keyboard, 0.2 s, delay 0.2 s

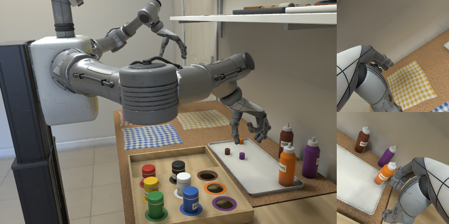R 230 371 826, 0 100 1, 99 0 17, 51, tips 13 17 134, 26 85 135, 7 85 135, -11 43 72. L 11 195 1437, 0 100 0, -97 0 -26, 104, tips 9 10 133, 25 -112 135, 7 -113 135, -11 -113 131. Base. Camera 568, -1 32 95, 100 4 0

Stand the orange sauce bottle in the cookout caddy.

R> d39 f1 w11 x1
